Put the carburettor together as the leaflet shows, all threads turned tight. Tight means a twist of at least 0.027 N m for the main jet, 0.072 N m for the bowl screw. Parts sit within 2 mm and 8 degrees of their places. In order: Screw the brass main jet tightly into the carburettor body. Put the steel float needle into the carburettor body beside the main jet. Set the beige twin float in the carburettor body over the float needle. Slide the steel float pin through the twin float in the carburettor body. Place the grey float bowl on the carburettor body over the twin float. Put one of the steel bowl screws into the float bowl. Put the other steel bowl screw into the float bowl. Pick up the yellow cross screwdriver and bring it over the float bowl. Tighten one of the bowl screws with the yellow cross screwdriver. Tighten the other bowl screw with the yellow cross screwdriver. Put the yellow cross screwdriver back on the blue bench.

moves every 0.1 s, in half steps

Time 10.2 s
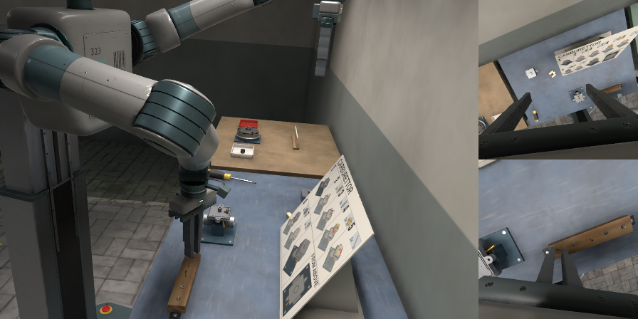C522 R480657474500600500443500418015e478543402 L560542526500600500471500404128e518489598

hold
hold
hold
hold
R498500499500500500485
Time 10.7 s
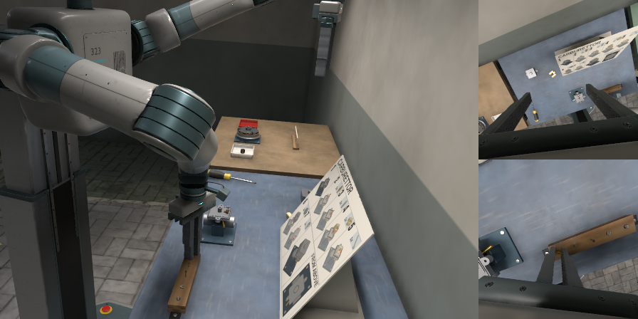C522 R480658474500600500443500418015e478545402 L560542526500600500471500404128e518489598

hold
hold
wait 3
R498478501
R498456501500498500500
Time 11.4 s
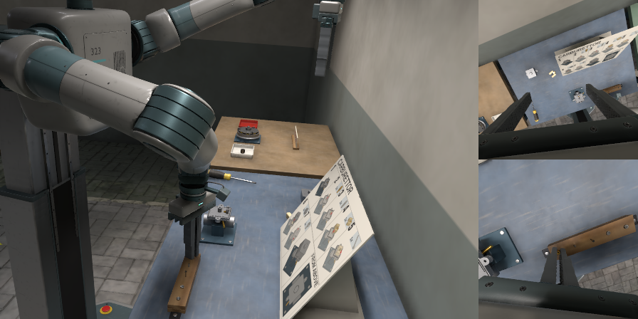C522 R480657474500600500443500418007e478545402 L560542526500600500471500404128e518489598

R500438506500490500500
R502432514500478500500
R510436533500452500500e524432539
R517442551500426500500
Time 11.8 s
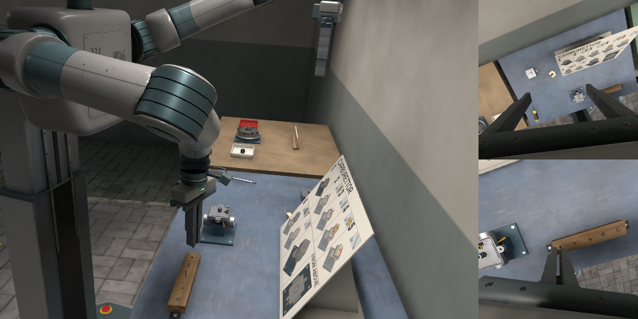C522 R481647476500600501452501412007e480536403 L560542526500600500471500404128e518489598

R527448569500402500500
R530452579500388500500
R531454585500380500500e540436599
R531456585500376500500e535440598
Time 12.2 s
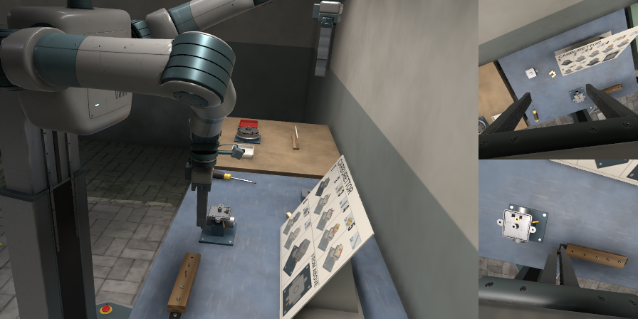C522 R485641486500600500500500400007e486525417 L561542526500600500471500404128e518489598

R531456585500374500500
R531456585499374498500
R531456585501374498500
R531458583501378498500
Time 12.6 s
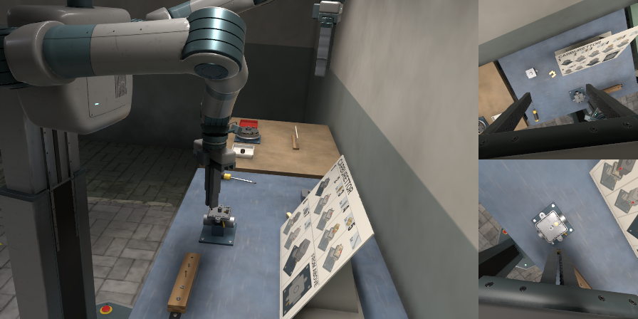C522 R491633501500600500570500429007e491517432 L560542526500600500471500404128e518488599

R525468572502392499500
R521482558500412500500
R513508538500442500500e509512539
R506526519500468500500
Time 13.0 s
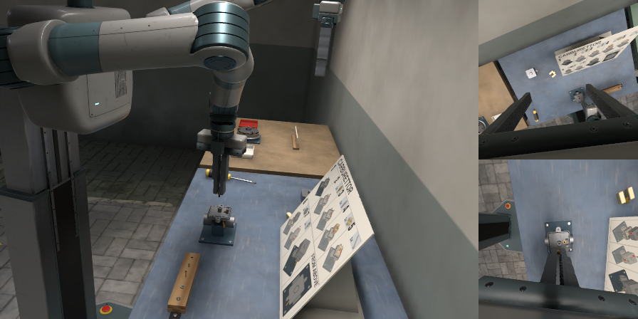C522 R495629511500600500595500470007e493515441 L561542526500600500471500404128e518488598

R500528508
R499516502501494498500
R498506499
hold
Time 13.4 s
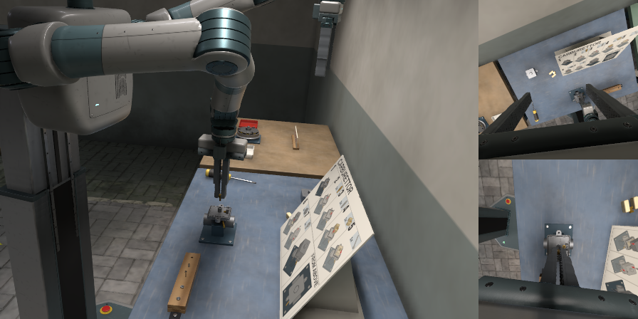C522 R496633513500600500598500480007e493518442 L561542526500600500471500404128e518489598

R498500499500500500500
R498498499
hold
R498500499
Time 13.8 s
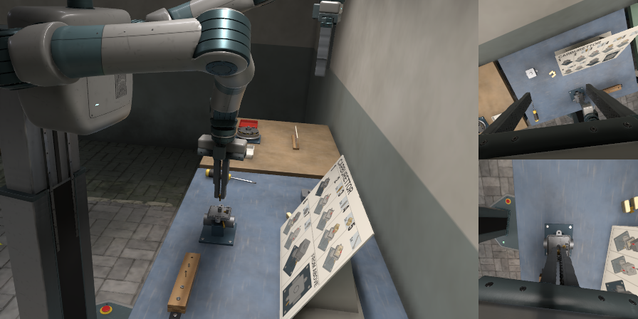C522 R496633513500600500598500480007e493518442 L561542526500600500471500404128e518489598

R498516499
R499530498
R499534498
R499528498
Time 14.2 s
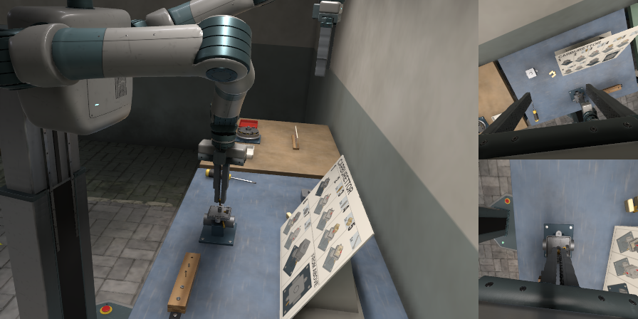C522 R496638513500600500598500480007e494521443 L561542526500600500471500404128e518489598

R498518499
hold
hold
hold
hold
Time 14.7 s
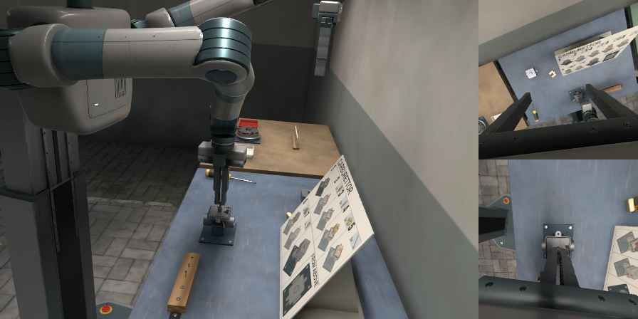C522 R496638513500600500598500480007e494522443 L560542526500600500471500404128e518489598

R497504497
R496502495
hold
R499502496
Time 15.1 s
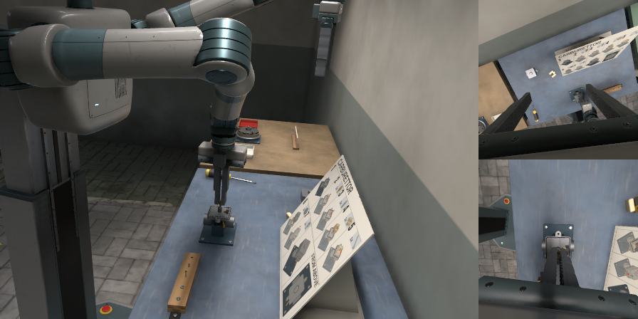C522 R496638513500600501598500480007e494522443 L560542526500600500471500404128e518489598

R499502498
R500502500
R498502501
R496502501
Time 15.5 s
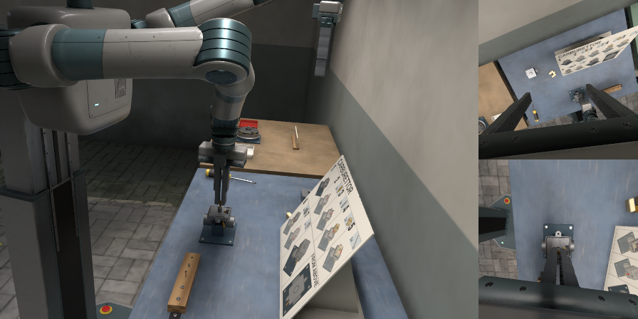C522 R496638513500600500598500480007e494522443 L560542526500600500471500404128e518489598

R494502502
R494502500
R493502498
hold
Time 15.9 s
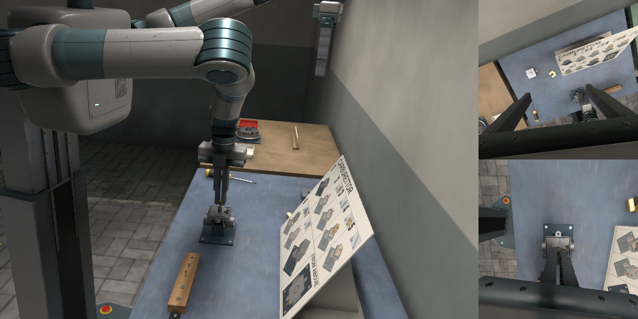C522 R496638513500600500598500480007e494522443 L561542526500600500471500404128e518489598

R494502495
R496502495
R497504497
R498502501
